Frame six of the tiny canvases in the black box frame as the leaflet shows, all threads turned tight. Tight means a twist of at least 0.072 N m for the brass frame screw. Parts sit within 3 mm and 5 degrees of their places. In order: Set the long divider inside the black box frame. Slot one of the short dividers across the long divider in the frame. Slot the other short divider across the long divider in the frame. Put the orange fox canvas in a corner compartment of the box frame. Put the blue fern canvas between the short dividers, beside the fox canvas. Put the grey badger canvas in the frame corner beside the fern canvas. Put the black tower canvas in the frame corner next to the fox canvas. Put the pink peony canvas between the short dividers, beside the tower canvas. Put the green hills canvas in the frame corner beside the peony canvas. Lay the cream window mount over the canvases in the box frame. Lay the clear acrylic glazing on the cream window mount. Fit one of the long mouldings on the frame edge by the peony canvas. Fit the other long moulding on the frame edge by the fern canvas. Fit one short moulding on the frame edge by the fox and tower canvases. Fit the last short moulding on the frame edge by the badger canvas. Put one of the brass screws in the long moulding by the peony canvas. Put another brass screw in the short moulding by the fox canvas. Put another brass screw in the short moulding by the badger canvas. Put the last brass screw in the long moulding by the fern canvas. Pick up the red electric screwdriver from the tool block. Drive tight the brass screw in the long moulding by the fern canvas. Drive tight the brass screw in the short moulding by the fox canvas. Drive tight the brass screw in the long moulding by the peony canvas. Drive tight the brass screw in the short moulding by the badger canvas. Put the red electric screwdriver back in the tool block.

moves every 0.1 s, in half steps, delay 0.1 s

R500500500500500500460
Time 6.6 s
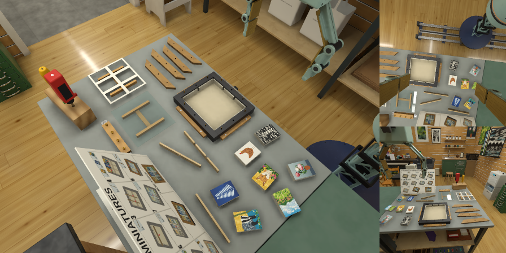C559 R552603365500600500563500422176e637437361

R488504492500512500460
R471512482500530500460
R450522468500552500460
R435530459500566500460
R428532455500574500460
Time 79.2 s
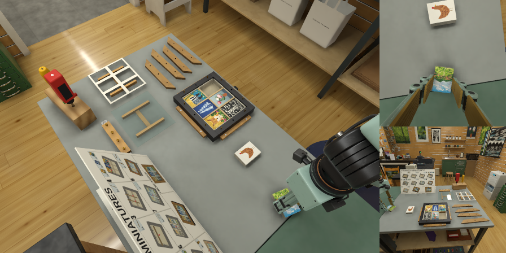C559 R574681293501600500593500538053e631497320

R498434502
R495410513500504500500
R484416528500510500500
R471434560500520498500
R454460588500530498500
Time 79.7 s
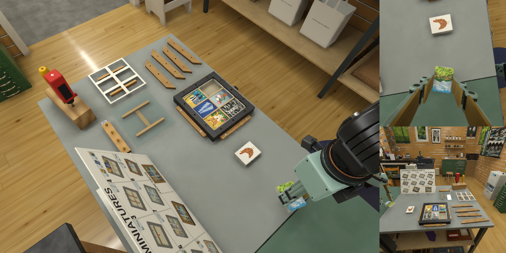C559 R573665296500600499594501535053e642489326

R443486609502536498500
R442498616504538499500
R441504618504538501500
R442502616505538503500
R442500616505538503500
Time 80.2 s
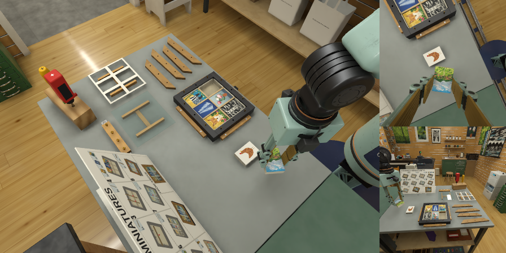C559 R560660323501600497600499505053e637489342

R442502616507538503500
R441502618506538501500
R440502616504538501500
R442502616504538501500
R442504616504538501500
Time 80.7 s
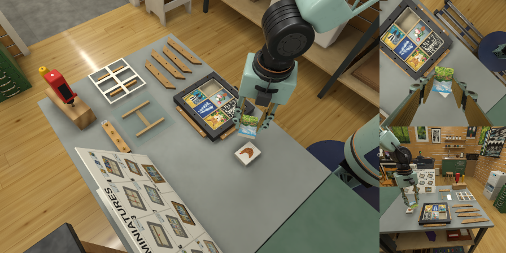C559 R545660352501600498596498471053e628493356

R441502618505538503500
R441502618505538503500
R441502618505538503500
R442504616504538501500
R445510611504536501500
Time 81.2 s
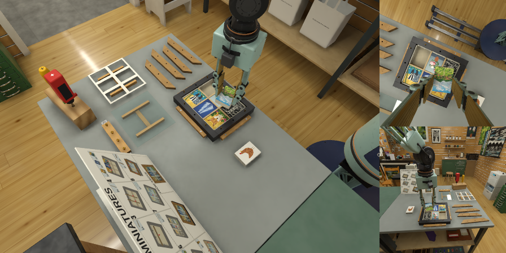C559 R530660382501600498580498441053e619500372

R449520600504532501500
R463540572505524503500
R480554539505514503500
R493542514
hold
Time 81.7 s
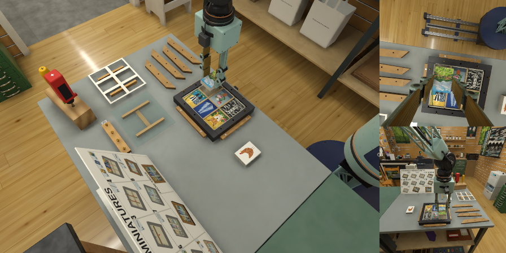C559 R519667404502600498564497423053e609510384

hold
hold
hold
hold
R498512500
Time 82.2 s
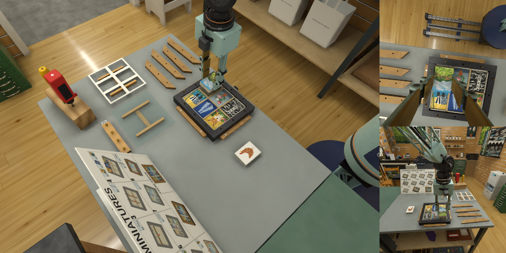C559 R519669404500600500564500423053e608510383

R498522500
R500528500
R500524500
R500520500
R500516500
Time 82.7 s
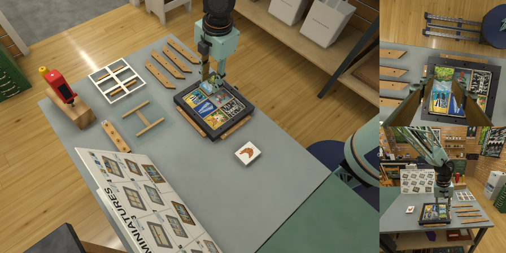C559 R519674404501600500563499423053e606513384

R500510500
hold
hold
R500502500498500500510
R500502500498500500505
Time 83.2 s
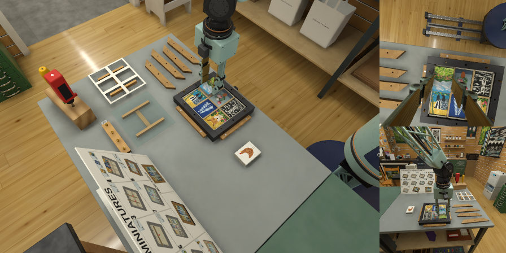C559 R519676404500600500563500423053e605513384

hold
hold
hold
hold
R500486500
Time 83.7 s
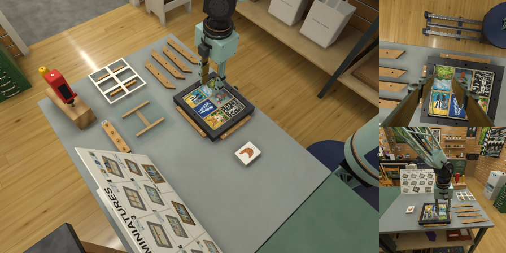C559 R519676404500600500563500423058e605513384

R498454500
R488428491500512500500
R467424473500530500500
R444446453500548498467
R427472441500562498500
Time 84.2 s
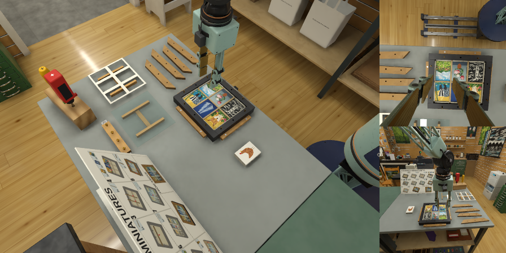C559 R514662400499600500552500414059e609509382

R419494434500570498500
R417504431500572498500
R417504431500572502500
R416502429499574504500
R416502429499574504500
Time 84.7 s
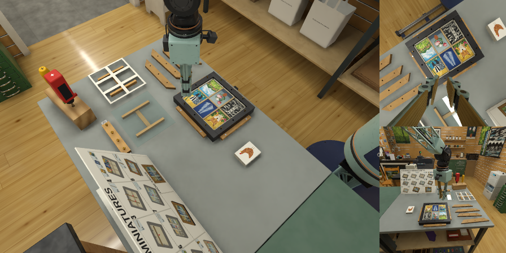C559 R494660384501600500491501400026e598519373

R414502427498576502500
R414504427498576502500
R419504432498570502500
R434504445499558504500
R452504462499540504500
